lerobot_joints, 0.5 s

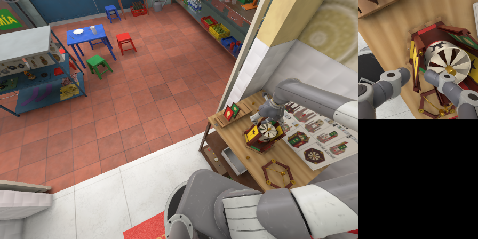R joints 60 59 73 111 132 -78 -52, 586 -77 216, 4 -7 -100, 46 -88 8, 20, tips 0 -24 175, 30 105 172, 0 19 178, -30 108 170. Torso joints 858. Base. Camera 21 183 925, 47 22 -86, 41 -91 -1
{"j1.pos": 59.6, "j2.pos": 59.0, "j3.pos": 73.5, "j4.pos": 111.3, "j5.pos": 132.0, "j6.pos": -77.8, "j7.pos": -51.8, "grip.pos": 13, "thumb_x.pos": 0.0, "thumb_y.pos": -24.2, "thumb_z.pos": 175.4, "index_x.pos": 30.3, "index_y.pos": 105.2, "index_z.pos": 171.5, "middle_x.pos": 0.0, "middle_y.pos": 19.0, "middle_z.pos": 177.8, "ring_x.pos": -30.3, "ring_y.pos": 107.9, "ring_z.pos": 170.0, "t1.pos": 858.3, "forward.pos": 0.0, "left.pos": 0.0, "turn_left.pos": 0.0}

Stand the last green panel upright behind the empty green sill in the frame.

{"j1.pos": 44.5, "j2.pos": 63.5, "j3.pos": 74.2, "j4.pos": 98.2, "j5.pos": 134.6, "j6.pos": -85.6, "j7.pos": -61.3, "grip.pos": 19, "thumb_x.pos": 0.0, "thumb_y.pos": -28.0, "thumb_z.pos": 175.3, "index_x.pos": 30.3, "index_y.pos": 124.0, "index_z.pos": 157.5, "middle_x.pos": 0.0, "middle_y.pos": 24.5, "middle_z.pos": 177.9, "ring_x.pos": -30.3, "ring_y.pos": 124.1, "ring_z.pos": 156.7, "t1.pos": 857.3, "forward.pos": 0.0, "left.pos": 0.0, "turn_left.pos": 0.0}
